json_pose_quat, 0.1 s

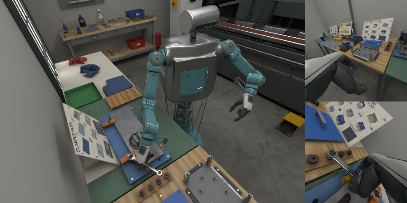R 543 -432 34, -1 -1 -100, 71 -71 0, 5, tips 19 32 106, 18 60 108, 6 44 68. L 441 114 172, -10 -49 -87, -98 19 1, 37, tips 15 -11 124, 15 -82 126, 6 -44 74. Base. Camera 962 -417 828, -75 11 -65, 20 98 -7
{"right": {"position": [0.543, -0.432, 0.034], "rotation": [0.005, 0.923, 0.384, -0.007], "gripper": 0.005, "thumb": [0.019, 0.032, 0.106], "index": [0.018, 0.060, 0.108], "middle": [0.006, 0.044, 0.068]}, "left": {"position": [0.441, 0.114, 0.172], "rotation": [0.201, 0.617, -0.744, 0.162], "gripper": 0.037, "thumb": [0.015, -0.011, 0.124], "index": [0.015, -0.082, 0.126], "middle": [0.006, -0.044, 0.074]}, "base": [0.000, 0.000, 0.000]}

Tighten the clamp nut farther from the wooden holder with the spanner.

{"right": {"position": [0.542, -0.433, 0.034], "rotation": [0.005, 0.924, 0.383, -0.009], "gripper": 0.001, "thumb": [0.018, 0.034, 0.105], "index": [0.019, 0.056, 0.106]}, "left": {"index": [0.016, -0.081, 0.126], "middle": [0.006, -0.044, 0.075]}}
